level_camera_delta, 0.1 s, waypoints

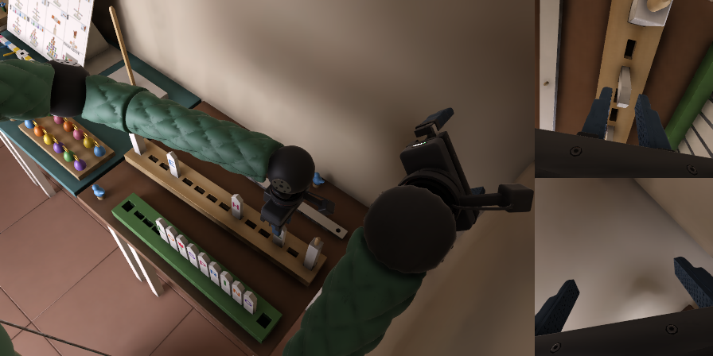R 287 421 345, 60 32 73, 46 61 -65, 110. L 73 796 435, 0 100 0, -58 0 -81, 28. Camera 919, 4 82 58, 100 -5 0

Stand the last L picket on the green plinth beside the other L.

R499500501500500500500 L499526501499500499500
